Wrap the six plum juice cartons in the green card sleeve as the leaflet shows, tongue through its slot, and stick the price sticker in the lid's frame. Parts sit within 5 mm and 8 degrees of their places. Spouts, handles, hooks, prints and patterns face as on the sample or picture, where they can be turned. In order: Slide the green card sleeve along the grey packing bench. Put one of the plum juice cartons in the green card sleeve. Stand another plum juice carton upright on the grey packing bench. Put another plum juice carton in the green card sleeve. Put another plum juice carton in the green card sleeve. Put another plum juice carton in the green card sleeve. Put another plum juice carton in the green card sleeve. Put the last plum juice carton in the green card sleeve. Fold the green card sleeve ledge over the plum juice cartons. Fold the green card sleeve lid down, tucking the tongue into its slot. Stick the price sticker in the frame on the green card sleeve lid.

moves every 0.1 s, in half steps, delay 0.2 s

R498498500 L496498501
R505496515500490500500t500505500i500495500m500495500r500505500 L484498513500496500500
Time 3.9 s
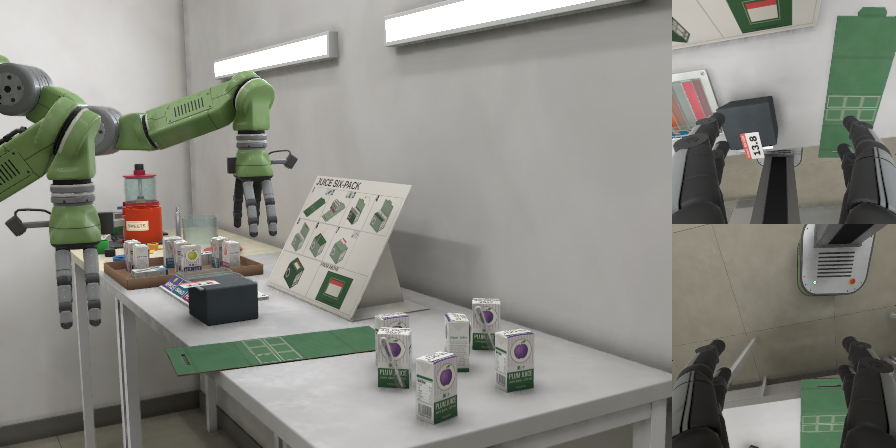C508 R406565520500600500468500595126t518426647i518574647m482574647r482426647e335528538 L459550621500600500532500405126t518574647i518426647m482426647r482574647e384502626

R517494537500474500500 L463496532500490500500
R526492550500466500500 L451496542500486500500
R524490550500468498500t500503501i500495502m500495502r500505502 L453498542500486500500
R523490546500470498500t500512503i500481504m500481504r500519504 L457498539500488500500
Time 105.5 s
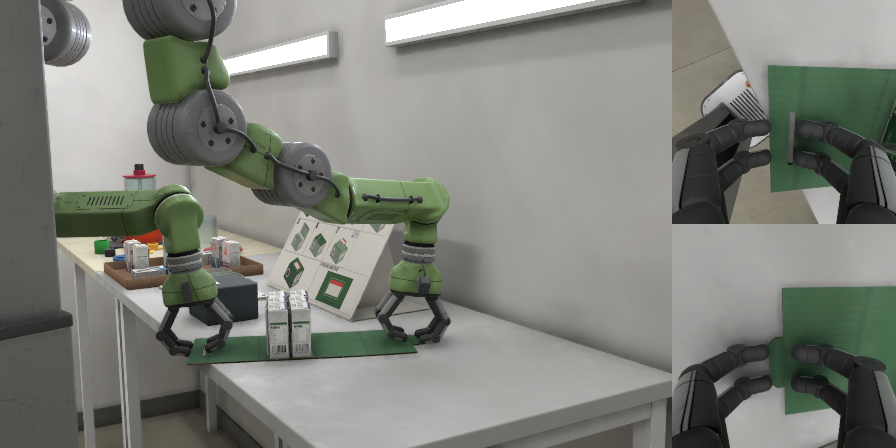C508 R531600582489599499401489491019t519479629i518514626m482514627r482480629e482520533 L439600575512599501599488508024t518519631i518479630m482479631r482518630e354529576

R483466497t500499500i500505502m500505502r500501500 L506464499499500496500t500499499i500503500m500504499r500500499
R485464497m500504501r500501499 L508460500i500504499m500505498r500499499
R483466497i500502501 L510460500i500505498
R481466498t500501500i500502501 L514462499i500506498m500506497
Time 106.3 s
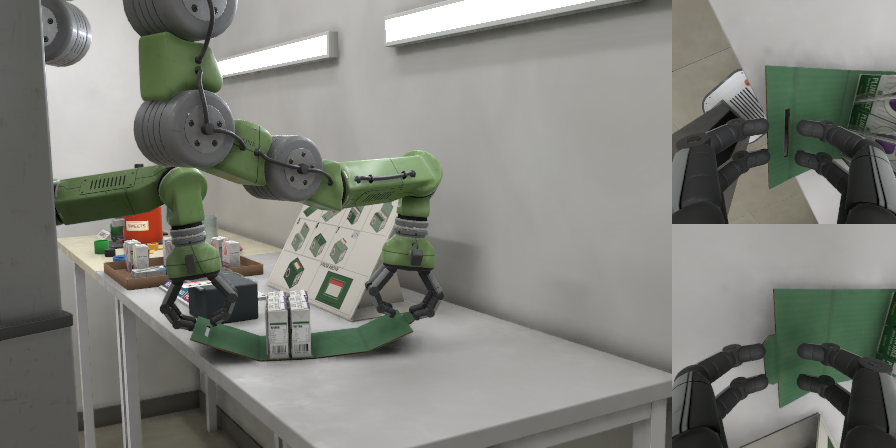C508 R527587582488599499401488491031t519474631i518521630m482521630r482474631e479517531 L441587575513599501599487509026t518519631i518477632m482478632r482520631e356527575

Rt500508497i500493497m500493498r500512496 L510492500i500508497m500508497
R489502498m500494498r500511496 Li500508497m500508497
Rt500504499i500498499m500497499r500507498 Li500508497
R493502497t500501500i500502501m500502501r500503500 L506498501t500502500i500506497m500506497r500502500
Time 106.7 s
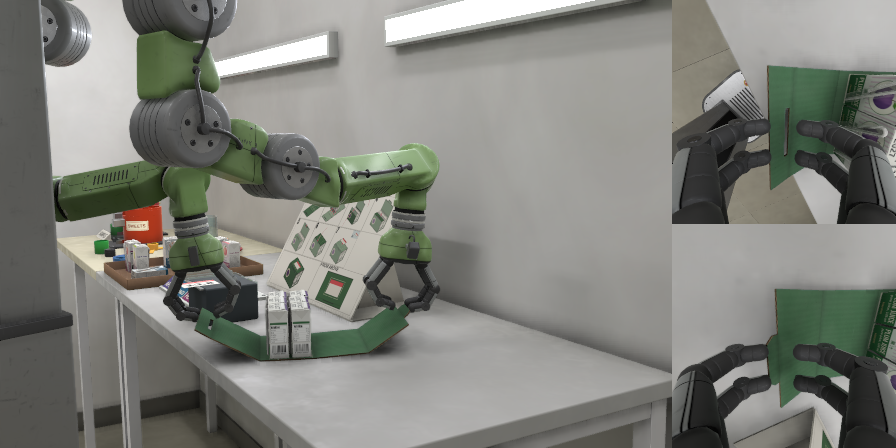C508 R526585582487599499401487491023t519478630i518517628m482517628r482478629e478517530 L442584575513599501599487509025t518519631i518479631m482479631r482520631e357526575

R508508498499500504500t500499501i500504502m500504502r500500501 L494506499501500494500i500505497m500505498
R522516500500500508500i500503501m500503501 L479516498502500487500i500504498m500504499
R529526501499500515500i500499500m500499500r500501500 L471530497502500477500i500500499m500500501
R527526501499500516500t500498500i500502500m500503500r500497500 L471534497503500471500i500496502m500495502
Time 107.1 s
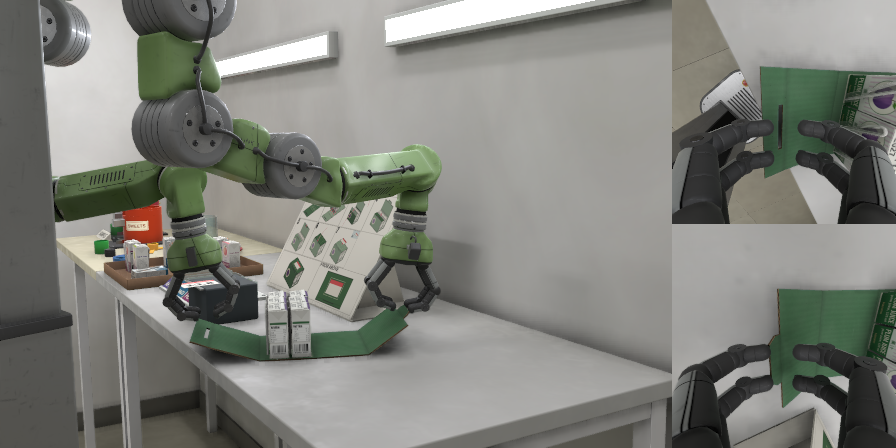C508 R527586582485599499401485492021t519480629i518517629m482517629r482480629e479516531 L442585575516599502598484508022t518521631i518483629m482483629r482521631e356526575

R514516499498500513500t500494501i500507501m500508501r500493501 L479522496502500479500i500495502
Ri500509502 Lm500496501
Rm500507502
L500498498500500498500
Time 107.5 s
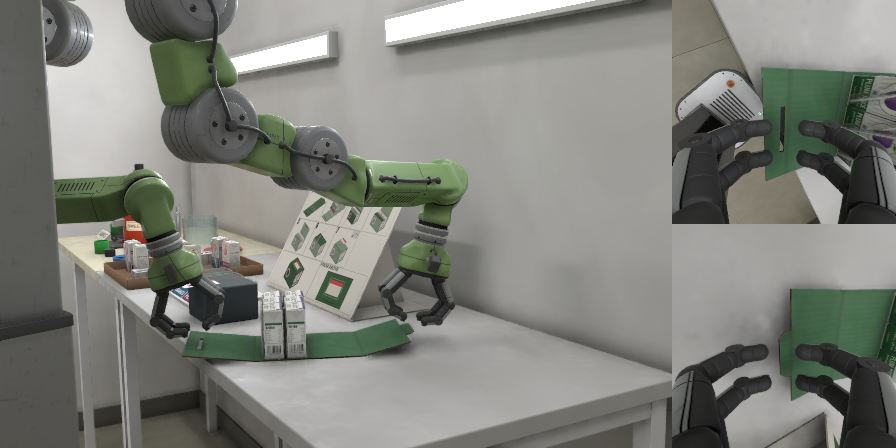C508 R531591582475597497403475492029t519476630i518521629m482521629r482477630e488514535 L437591575530595503595470508025t518521631i518480630m482480630r482522631e342524578

Rm500502501
Ri500501500
R498502500 L498502498
R496512499 L494514499500500498500
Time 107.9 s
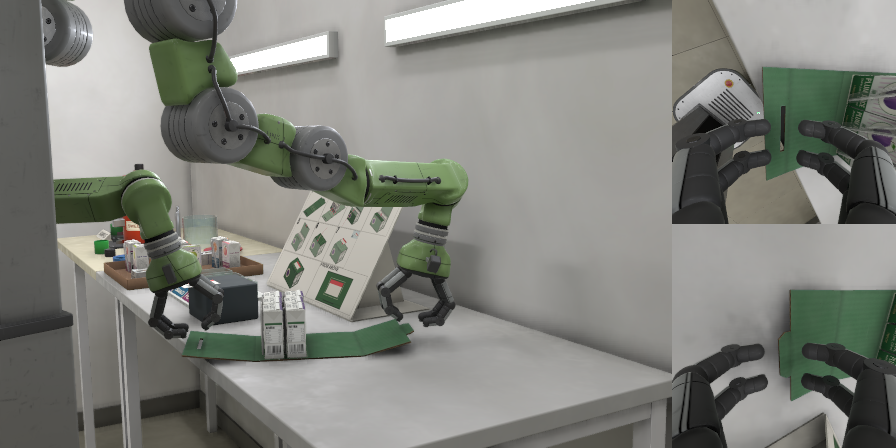C508 R531590582476597498403476492036t519474630i518526630m482526631r482474630e488514535 L437590575531595503595469508026t518521631i518479630m482479630r482522631e341524578

R491524498e500502500 L489528498501500494500e484510503
R489530498500500502500 L489534496501500494500
R489528498 L491530498501500494500
R487518498500500502500 L502518500
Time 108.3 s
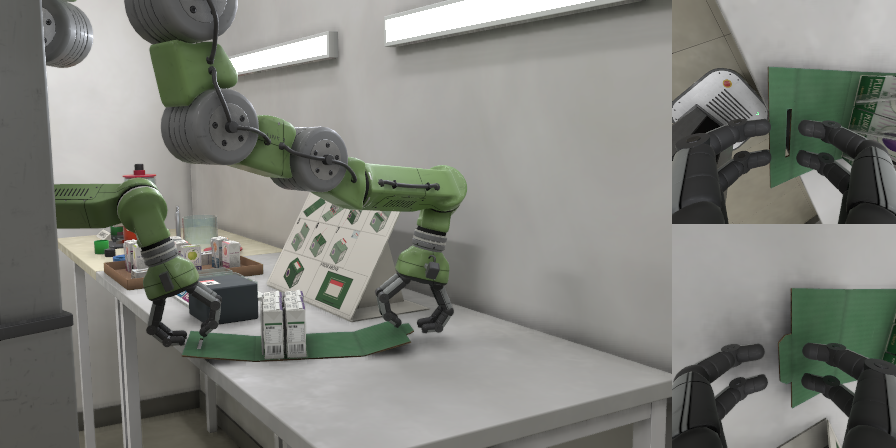C508 R530593582476597498403476492037t519474630i518526631m482526631r482474630e488514536 L436594575533594503594467508026t518521631i518479630m482479630r482522631e340525578

R485514497 L512510500
R485506497 L520502500500500498500
R483504497 L520500500500500502500
R487502498501500494500 L514502499501500514500
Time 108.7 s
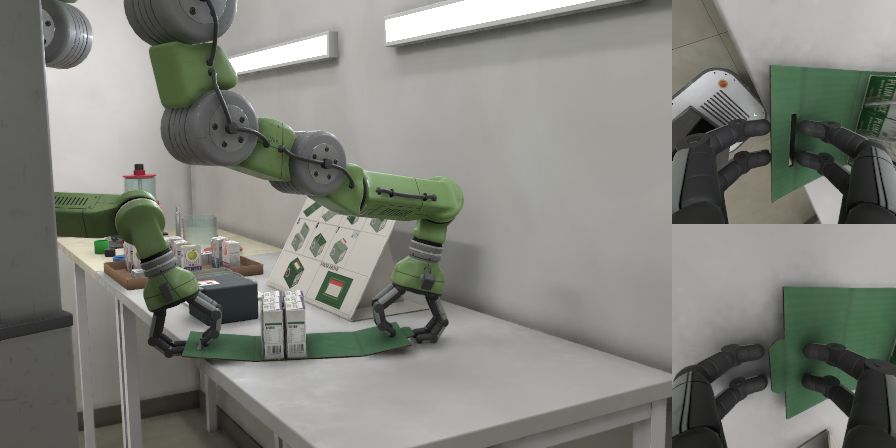C508 R528598582474597497404474492037t519474630i518526631m482526631r482474630e488516536 L438598575535593503593464508026t518521631i518479630m482479630r482522631e339526578

R491504498502500487500 L508502498499500527500
R495506497501500485500 L504504499497500535500
R495508497502500487500 L506504499495500538500i500501500
R495510497502500487500m500501501 L506504499497500537500t500501501
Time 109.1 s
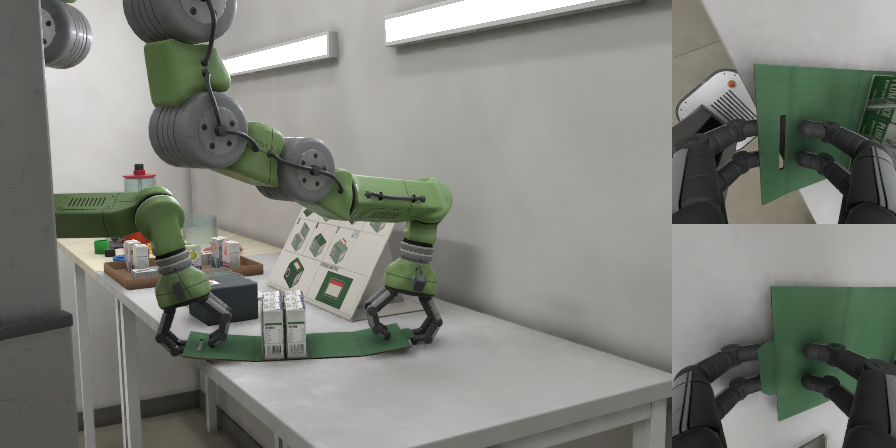C508 R526599582479598498403479491037t519473631i518526630m482526630r482474631e483518534 L440598575527596503596473508027t518521630i518477631m482478631r482521630e347529577

R493510497501500485500 L506504499497500539500t500502502i500503499
R491510498500500488500i500501502m500502502 L506506499497500539500i500505498m500504498r500502503
R491510498t499502499 L506506499495500540500t500503503m500505497
R491510498499500496500i500503503m500504503r500503499 L512500500496500542500t500504504i500506497r500504504
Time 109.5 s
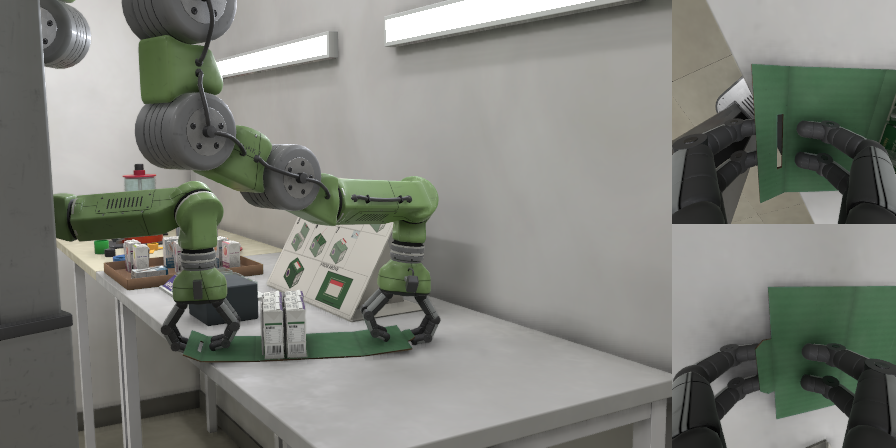C508 R525599582489599499401489491037t519472631i518525628m482525629r482472631e478521531 L440599575498600500600502509028t518519628i518475632m482475632r482519628e362532575

R489512498500500498500i500504504m500505504 L518496501496502544500t500505505i500506497m500506497
Rt500504498r500504498 L523496502498502541500t500507505i500507496m500506496r500506504
R489512496i500505504m500506504r500505498 L525496501496500533500t500510505m500506496
Rt500505498i500506505m500506505r500506498 L523494502496500513500t500512505i500507496m500506496r500508504
